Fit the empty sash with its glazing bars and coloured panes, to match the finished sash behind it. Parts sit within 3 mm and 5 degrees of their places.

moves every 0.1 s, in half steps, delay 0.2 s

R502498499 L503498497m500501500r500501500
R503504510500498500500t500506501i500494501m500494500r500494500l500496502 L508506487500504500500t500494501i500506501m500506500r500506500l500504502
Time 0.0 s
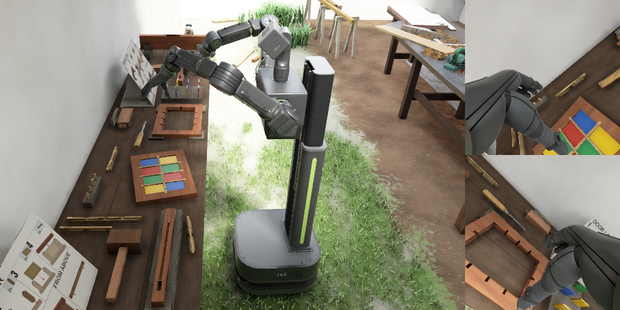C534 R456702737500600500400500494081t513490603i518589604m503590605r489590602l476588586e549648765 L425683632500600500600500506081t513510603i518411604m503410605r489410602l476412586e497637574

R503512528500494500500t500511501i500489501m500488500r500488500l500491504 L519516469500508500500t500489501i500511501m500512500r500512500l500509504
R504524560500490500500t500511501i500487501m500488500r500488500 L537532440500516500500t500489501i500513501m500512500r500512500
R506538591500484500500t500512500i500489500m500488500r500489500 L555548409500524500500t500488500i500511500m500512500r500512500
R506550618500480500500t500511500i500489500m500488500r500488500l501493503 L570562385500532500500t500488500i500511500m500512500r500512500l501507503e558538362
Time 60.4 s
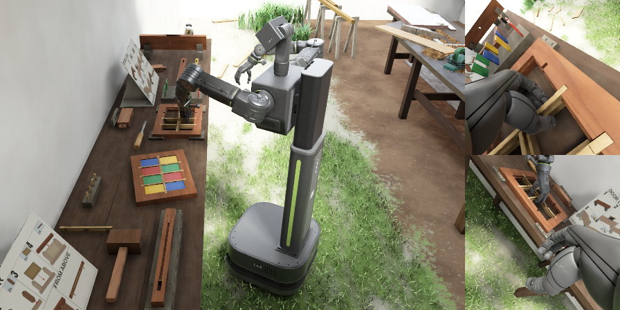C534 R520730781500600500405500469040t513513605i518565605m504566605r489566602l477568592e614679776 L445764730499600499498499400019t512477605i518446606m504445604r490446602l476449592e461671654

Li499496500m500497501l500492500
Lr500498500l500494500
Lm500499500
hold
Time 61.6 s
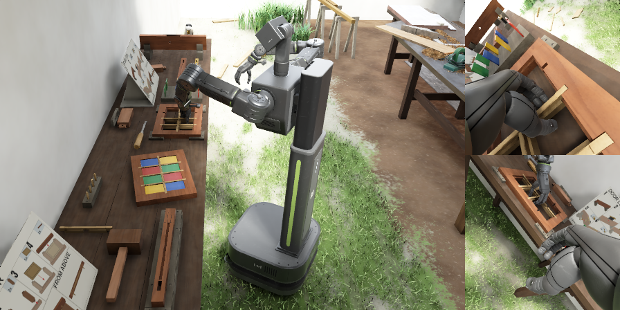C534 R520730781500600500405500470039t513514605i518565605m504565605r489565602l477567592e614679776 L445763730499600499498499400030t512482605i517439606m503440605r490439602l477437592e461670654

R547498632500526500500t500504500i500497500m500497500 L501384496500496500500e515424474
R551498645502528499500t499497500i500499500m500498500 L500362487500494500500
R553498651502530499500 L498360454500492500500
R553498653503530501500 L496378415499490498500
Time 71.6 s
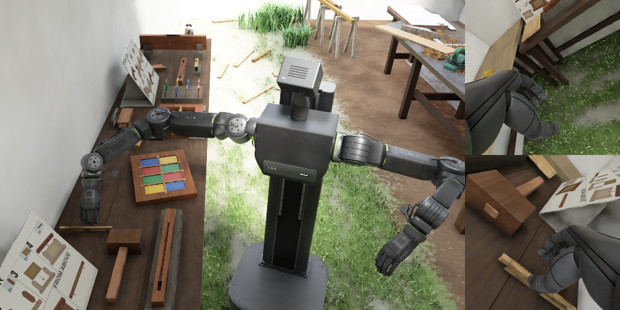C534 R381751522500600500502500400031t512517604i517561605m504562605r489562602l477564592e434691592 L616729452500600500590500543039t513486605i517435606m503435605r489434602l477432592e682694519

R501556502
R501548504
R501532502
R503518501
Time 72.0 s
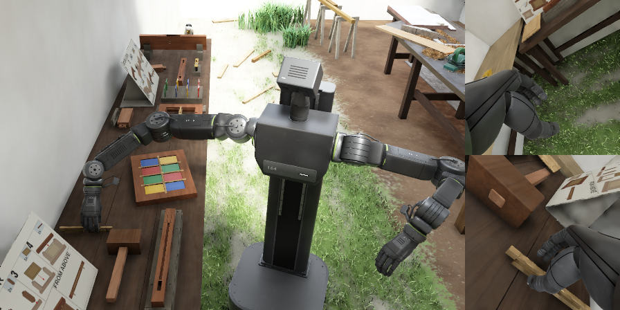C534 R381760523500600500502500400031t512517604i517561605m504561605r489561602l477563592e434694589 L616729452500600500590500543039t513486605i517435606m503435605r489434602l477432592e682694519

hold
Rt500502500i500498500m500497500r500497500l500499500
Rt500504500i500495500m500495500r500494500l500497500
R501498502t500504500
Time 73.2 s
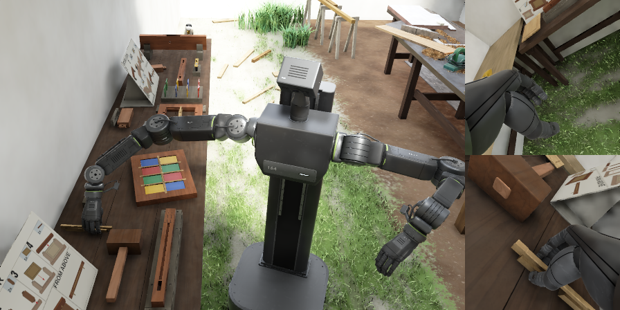C534 R381764523500600500502500400016t513523605i517551606m504550606r489549603l477553592e434696588 L616729452500600500590500543039t513486605i517435606m503435605r489434602l477432592e682694519

Rt501513497
Ri500496498m500497499r501499500l500498500
Rt500509498i500494498r501498499
hold
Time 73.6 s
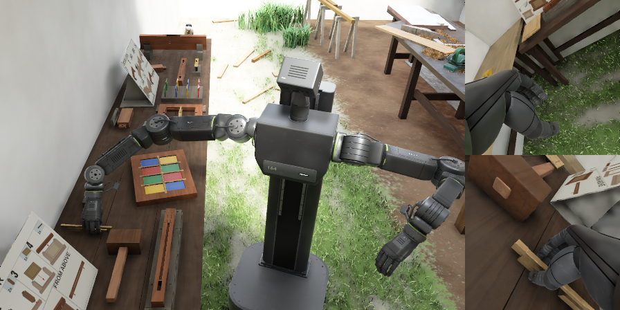C534 R381764523500600500502500400014t513524605i517551606m504551605r489550602l477548592e434696588 L616729452500600500590500543039t513486605i517435606m503435605r489434602l477432592e682694519

hold
R501494502 L501496502
R501484502e499486498 L501486502e500486500
R501468502e499470498 L501468502e500468500
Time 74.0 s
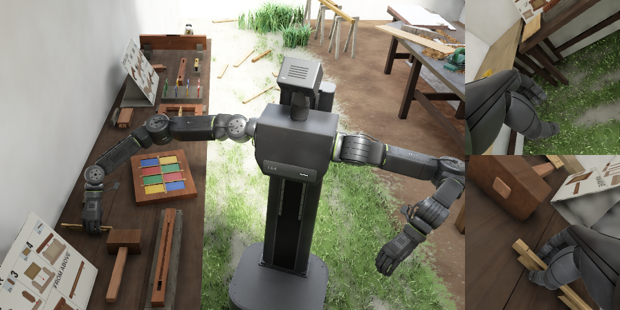C534 R381764523500600500502500400014t513524605i518551605m504550605r490549602l477546592e434696588 L616729452500600500590500543039t513486605i517435606m503435605r489434602l477432592e682694519

R503448501e499452498 L503450501e500450500
R503434501e500438500 L503434501e499440498
R503424501e500432500 L503426501e499434498
R503426501e500432500 L503426501e499434498
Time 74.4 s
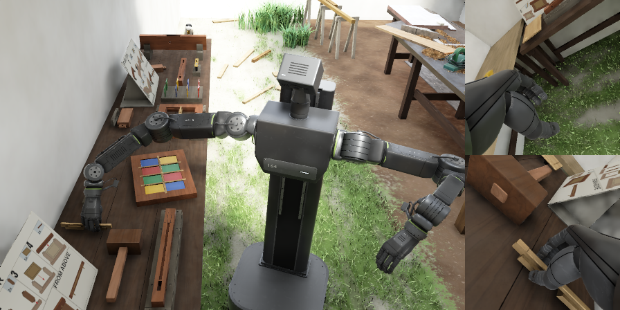C534 R381761523500600500502500400014t513524605i518551605m504550605r490549602l477546592e434693588 L616725452500600500590500543039t513486605i517435606m503435605r489434602l477432592e682691519

R501428502e500434500 L501430502e499434498
R501434502e499438498 L501436502e499434498
R501434502e499438498 L501436502e499434498
R503436501e499438498 L503438501e500436500
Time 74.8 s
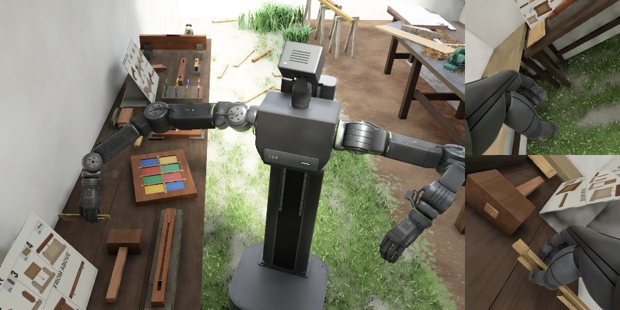C534 R381749523500600500502500400014t513524605i518551605m504550605r490549602l477546592e434682589 L616714452500600500590500543039t513486605i517435606m503435605r489434602l477432592e682681519

R503442501e499440496 L503442501e500436500
R503454501e500448494 L503454501e500444500
Le500462500
R501486502
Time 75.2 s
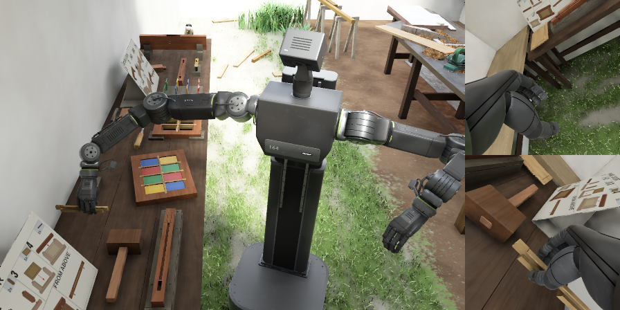C534 R381740523500600500502500400014t513524605i518551605m504550605r490549602l477546592e434672589 L616704452500600500590500543039t513486605i517435606m503435605r489434602l477432592e682671519

hold
hold
hold
R503496501
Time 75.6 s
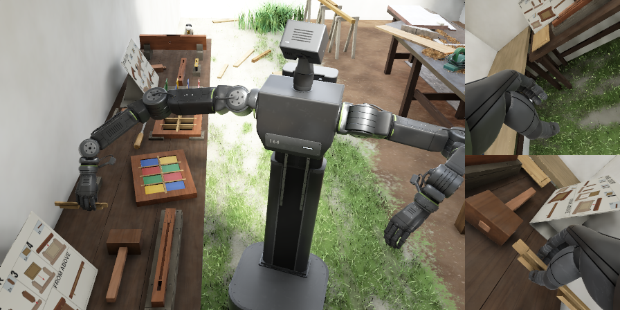C534 R381737523500600500502500400014t513524605i518551605m504550605r490549602l477546592e434668588 L616701452500600500590500543039t513486605i517435606m503435605r489434602l477432592e682666519

Rt499510497i500495499r500499500
R503494501
R504476501500498500500
R514456498497496499500
R550454486495484497500
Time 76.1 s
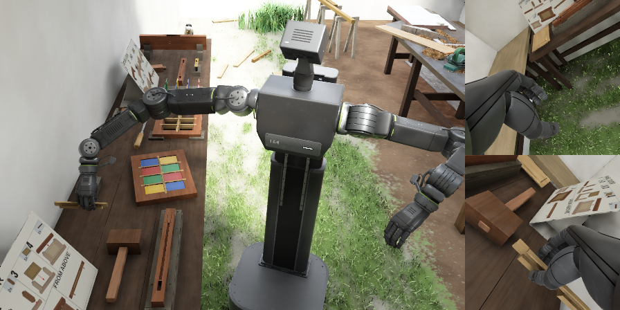C534 R381736523500600500502500400014t513524605i518551606m504550605r490549602l477546592e434668588 L616701452500600500590500543039t513486605i517435606m503435605r489434602l477432592e682666519

R596464471490468495500
R634480459487456494500
R654490450483448493500
R664496447482446491500
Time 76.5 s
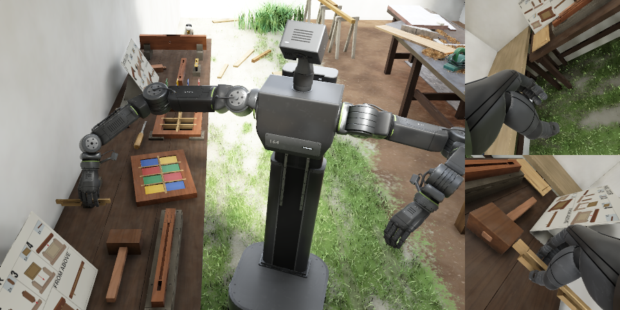C534 R387731521500600498508498400014t513524604i518551606m504550605r490550602l477546592e434664592 L616701452500600500590500543039t513486605i517435606m503435605r489434602l477432592e682666519

R668498446482444491500
R668498448482444491500
R668498448482444491500
R668498448482444491500
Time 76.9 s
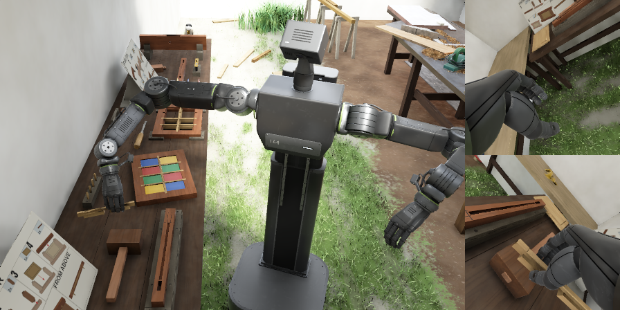C534 R411730512505599491535489407014t513524604i518551606m504550605r490550602l477546592e434660595 L616701452500600500590500543039t513486605i517435606m503435605r489434602l477432592e682666519

R668498446482444491500
R668498446482444491500
R666498447482446491500e496552449
R662498448482446491500e498552442
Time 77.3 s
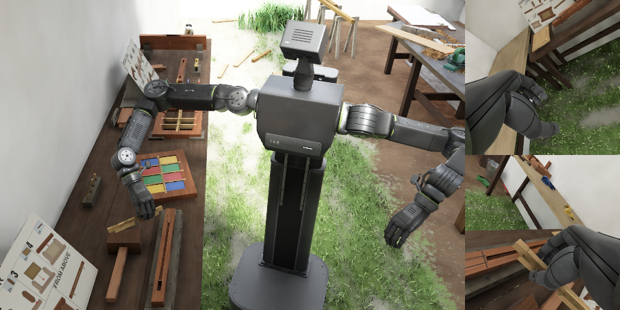C534 R437729504513598485560480423014t513524604i518551606m504550605r490550602l477546592e434664593 L616701452500600500590500543039t513486605i517435606m503435605r489434602l477432592e682666519

R652498451482450491500
R626498460485458492500
R593498470490468495500
R556498484
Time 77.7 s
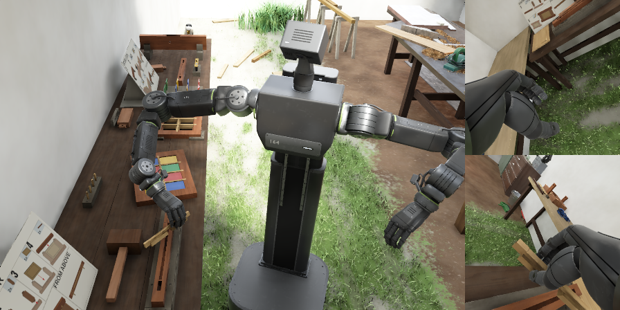C534 R462729495522596481578471445014t513524604i518551606m504550605r490550602l477546592e434672584 L616701452500600500590500543039t513486605i517435606m503435605r489434602l477432592e682666519

R529498493
R510498499497496499500
hold
hold
